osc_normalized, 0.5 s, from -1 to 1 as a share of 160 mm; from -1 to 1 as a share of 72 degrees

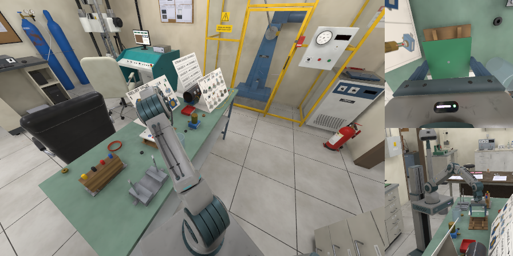R 694 -131 959, 0 -1 -100, -87 -49 0, 100. Base. Camera -7 100 1527, 61 -44 -66, -59 -81 0

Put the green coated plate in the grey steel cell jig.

[-0.315, 0.569, 0.365, 0.002, -0.001, -0.012, -0.63, 0.000, 0.000, 0.000]
